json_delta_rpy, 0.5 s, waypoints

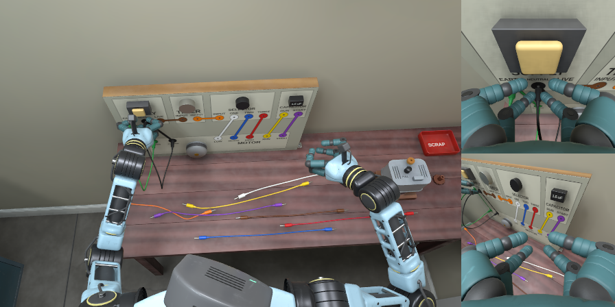R 470 -287 1139, 78 46 -42, 50 -87 0, 25, tips 19 -21 109, 19 21 110, -19 16 131, -19 -17 131. L 628 206 1073, 89 -1 -46, -1 -100 0, 25, tips 19 20 109, 19 -21 109, -19 -11 131, -19 11 131. Base. Camera 27 -30 1996, 46 -3 -89, -6 -100 0

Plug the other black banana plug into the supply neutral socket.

{"right": {"position": {"x": 0.9, "y": 0.1, "z": -0.4}, "grip": 0.23, "thumb": {"thumb_x": 0.0, "thumb_y": -0.4, "thumb_z": -0.3}, "index": {"index_x": 0.0, "index_y": -0.1, "index_z": 0.1}, "middle": {"middle_x": 0.0, "middle_y": -0.1, "middle_z": 0.0}, "ring": {"ring_x": 0.0, "ring_y": 0.1, "ring_z": 0.0}}, "left": {"position": {"x": 2.6, "y": 0.1, "z": -0.5}, "rotation": {"roll": 0.0, "pitch": -0.2, "yaw": 0.0}, "thumb": {"thumb_x": 0.0, "thumb_y": -0.5, "thumb_z": -0.7}, "index": {"index_x": 0.0, "index_y": -0.2, "index_z": 0.1}, "middle": {"middle_x": 0.0, "middle_y": -8.6, "middle_z": -0.5}, "ring": {"ring_x": 0.0, "ring_y": 8.7, "ring_z": -0.5}}, "base": {"forward": 0.1, "left": 0.0, "turn_left": 0.0}}
